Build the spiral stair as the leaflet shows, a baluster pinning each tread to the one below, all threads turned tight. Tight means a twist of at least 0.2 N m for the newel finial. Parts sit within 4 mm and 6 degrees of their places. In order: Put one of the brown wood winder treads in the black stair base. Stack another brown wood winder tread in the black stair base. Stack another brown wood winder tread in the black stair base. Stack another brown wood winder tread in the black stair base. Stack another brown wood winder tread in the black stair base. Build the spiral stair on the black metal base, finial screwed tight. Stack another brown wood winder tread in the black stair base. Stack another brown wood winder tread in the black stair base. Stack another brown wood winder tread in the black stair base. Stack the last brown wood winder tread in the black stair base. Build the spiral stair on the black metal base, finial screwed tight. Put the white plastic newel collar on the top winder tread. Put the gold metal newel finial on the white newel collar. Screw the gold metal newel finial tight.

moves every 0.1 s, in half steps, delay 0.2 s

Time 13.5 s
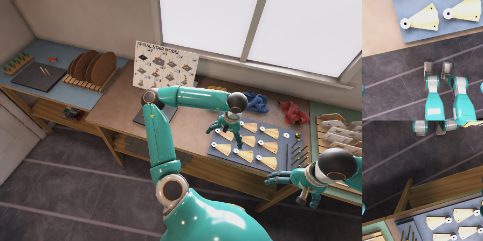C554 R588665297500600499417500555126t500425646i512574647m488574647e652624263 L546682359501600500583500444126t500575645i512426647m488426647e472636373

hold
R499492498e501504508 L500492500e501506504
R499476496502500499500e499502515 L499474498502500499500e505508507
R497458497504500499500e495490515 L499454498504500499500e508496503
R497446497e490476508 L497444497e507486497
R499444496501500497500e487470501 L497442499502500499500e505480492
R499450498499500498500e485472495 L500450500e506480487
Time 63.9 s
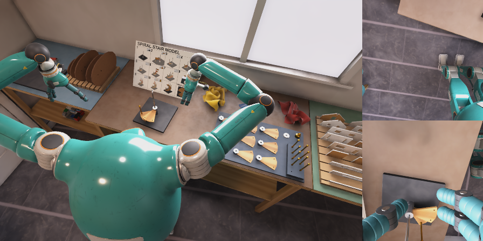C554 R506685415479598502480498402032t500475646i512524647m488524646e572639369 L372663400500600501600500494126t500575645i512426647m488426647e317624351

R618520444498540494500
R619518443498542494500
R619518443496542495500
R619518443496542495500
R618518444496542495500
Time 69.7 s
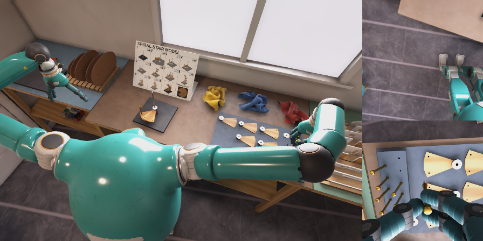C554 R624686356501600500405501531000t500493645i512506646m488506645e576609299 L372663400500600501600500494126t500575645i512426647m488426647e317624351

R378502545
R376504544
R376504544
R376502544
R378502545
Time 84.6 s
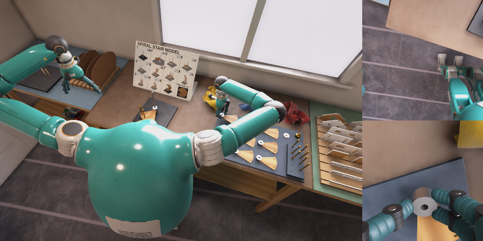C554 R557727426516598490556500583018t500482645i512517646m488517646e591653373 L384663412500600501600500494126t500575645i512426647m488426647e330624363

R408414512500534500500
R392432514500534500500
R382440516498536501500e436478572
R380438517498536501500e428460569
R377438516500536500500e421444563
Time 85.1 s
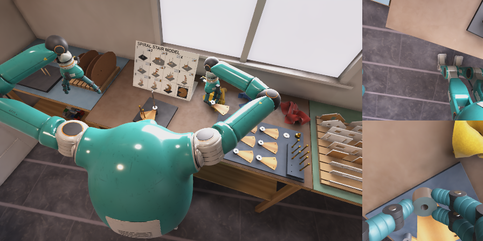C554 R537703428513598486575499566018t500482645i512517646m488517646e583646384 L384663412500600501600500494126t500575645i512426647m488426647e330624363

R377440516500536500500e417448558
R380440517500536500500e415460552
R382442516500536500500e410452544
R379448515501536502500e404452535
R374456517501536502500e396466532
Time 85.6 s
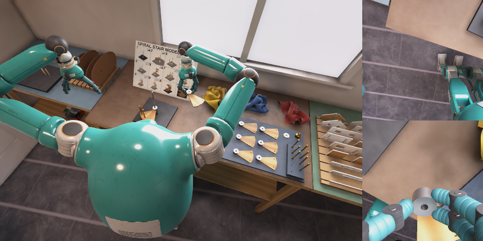C554 R504686432508598482593499537018t500482645i512517646m488517646e561634401 L384663412500600500600500494126t500575645i512426647m488426647e330624364

R372468518500536500500e391480529
R374476517500534500500e390486521
R394482514501530502500e404490512
R417484509501522502500e426490503
R455494505501512502500
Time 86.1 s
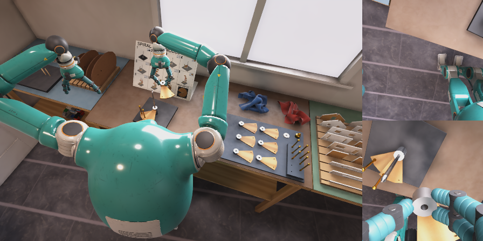C554 R470676437502598480600498504018t500482645i512517646m488517646e532626409 L384664412500600500600500494126t500575645i512426647m488426647e330624364

hold
R501496502
R502498499500500500500
hold
R500504500
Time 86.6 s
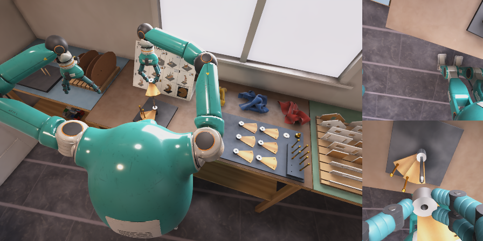C554 R459673438499598481600499493018t500482645i512517646m488517646e522624410 L384663412500600501600500494126t500575645i512426647m488426647e330624363

R499522498
R499540496499500498500
R496552495499500496500
R497552497
R499546498
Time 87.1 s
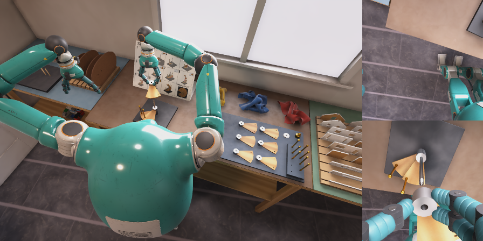C554 R459678438500598481600499493018t500482645i512517646m488517646e522627410 L384663412500600501600500494126t500575645i512426647m488426647e330624363

R500532500
R500518500
hold
hold
hold
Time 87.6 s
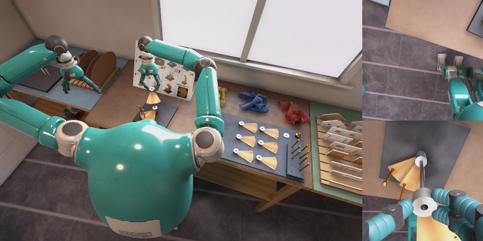C554 R458688437501598480600498493018t500482645i512517646m488517646e522632411 L384663412500600501600500494126t500575645i512426647m488426647e330624363

R501518502494500500500t500514494i500489496m500489495
R501538502489498500500t500513495i500490497m500489496
R501560502489498500500m500490496
R501570502492498501500t500513495i500491497
R501578504
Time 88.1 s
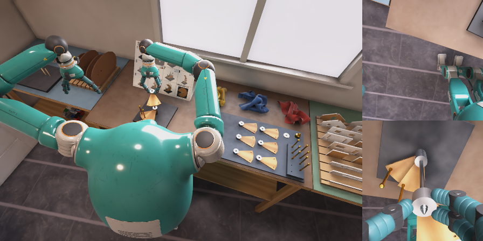C554 R458694437501597475600497494018t500482645i512517646m488517646e521635412 L384663412500600501600500494126t500575645i512426647m488426647e330624363

R501578502498500501500t500512495e494538502
R501574502
R501572502
R501562502
R501544504t500514495
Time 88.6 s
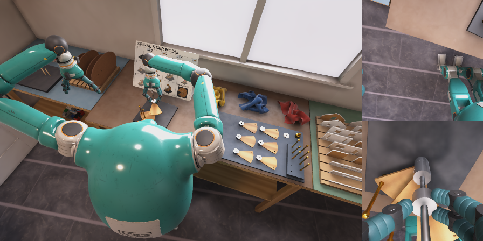C554 R458714437501596472600498495019t500482645i512517646m488517646e520646413 L384663412500600501600500494126t500575645i512426647m488426647e330624363

R501522502
hold
R501500502
hold
R501500502
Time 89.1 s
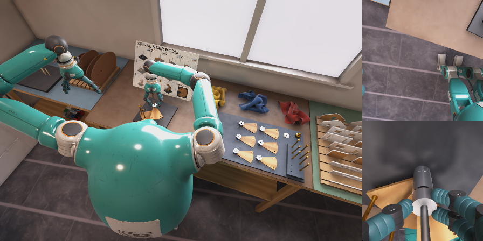C554 R458722437501596472600498495019t500482645i512517646m488517646e519652413 L384663412500600501600500494126t500575645i512426647m488426647e330624363

R500502500
R499504498500502500500
hold
hold
hold
hold
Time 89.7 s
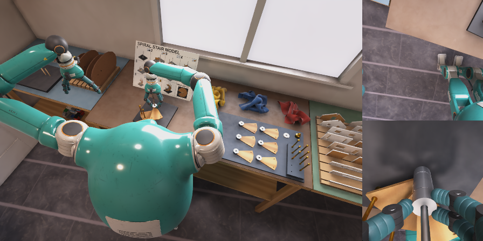C554 R458723437500596472600498494018t500482645i512517646m488517646e519653413 L384663412500600501600500494126t500575645i512426647m488426647e330624363

hold
R499500498
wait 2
Rt500507498i500495499m500495498
R499502498t500499500i500499500m500499500
Rt500499500i500501500m500501500
Rt500498500i500503500m500503500
Rt500497500i500503500m500504500
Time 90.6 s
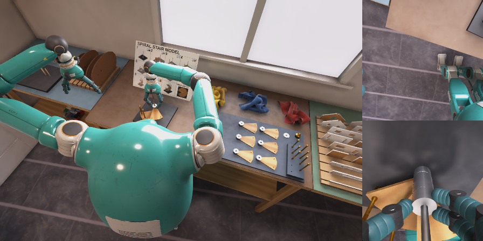C554 R458723437500596472600498494020t500481645i512518646m488518646e519653413 L384663412500600501600500494126t500575645i512426647m488426647e330624363

Rt500493500i500507500m500507500
Rt500493500i500507500m500506500
Ri500505500m500505500
Ri500502500
R501490502
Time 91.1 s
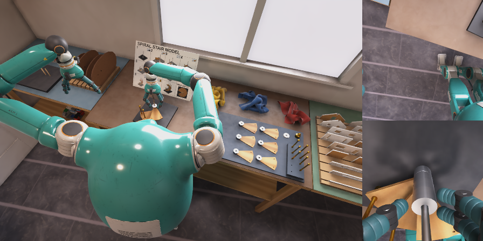C554 R458723437500596472600498494031t500475646i512524647m488523646e519653413 L384663412500600501600500494126t500575645i512426647m488426647e330624363

R501476502
R501462502
R500450504
R501426504
R501404502e499442498
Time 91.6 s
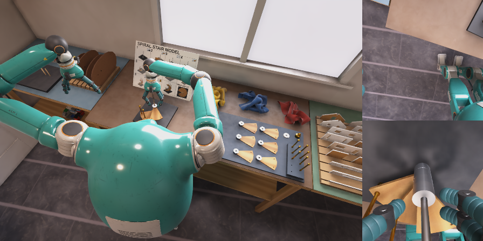C554 R458718437500596472600498494038t500472646i512527647m488527646e520650413 L384663412500600501600500494126t500575645i512426647m488426647e330624363

R499386498e499430496
R499376498
R506394493499498498500
R517416489500496500500e513446490
R543454477500494500500e549452487
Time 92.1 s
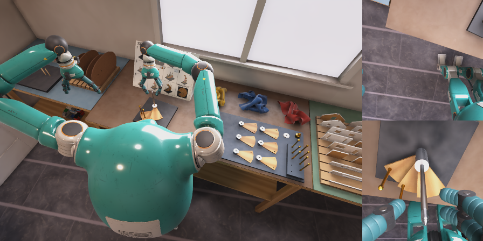C554 R458692437500596472600498494038t500472646i512527647m488527646e520636412 L384663412500600501600500494126t500575645i512426647m488426647e330624363

R571480462500490500500e583468487
R594510448500488500500e609492483
R604528442503486501500
R610538440503486501500
R610544440502484499500
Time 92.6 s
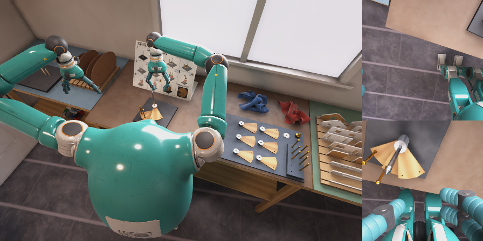C554 R472681429502596473600498501038t500472646i512527647m488527646e536626409 L384663412500600501600500494126t500575645i512426647m488426647e330624363

R608546441502484499500
R606546442500486500500
R609548443500486500500
R608548441502484499500e591510424
R610546440502484499500e584504413
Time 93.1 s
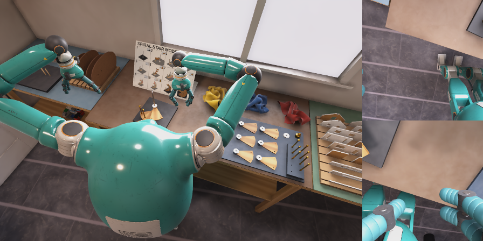C554 R502693413505597476599499515038t500472646i512527647m488527646e567630396 L384663412500600501600500494126t500575645i512426647m488426647e330624363

R608544441502486499500e581512404
R608546441502486499500
R608546441500484500500
R610546440500484500500
R608546441503486501500
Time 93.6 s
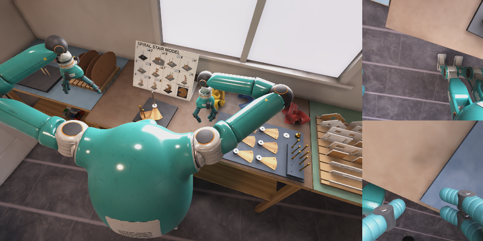C554 R531705397507598480596499528038t500472646i512527647m488527646e590633371 L384663412500600501600500494126t500575645i512426647m488426647e330624363

R610546440503486501500
R608544441502484499500
R590536450502486499500
R571528462500490500500
R541516478500494500500
